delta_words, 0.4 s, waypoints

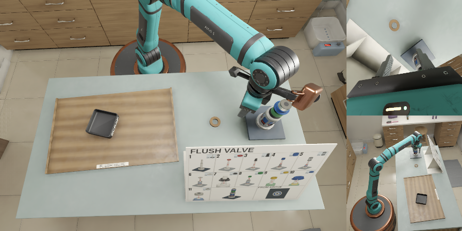R 233 627 280, 0 100 0, 45 -1 89, 64. Base. Camera 1688, -3 93 37, 100 3 0

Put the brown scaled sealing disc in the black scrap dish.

R left 73 down 113 away 3 cw 14 B501499500
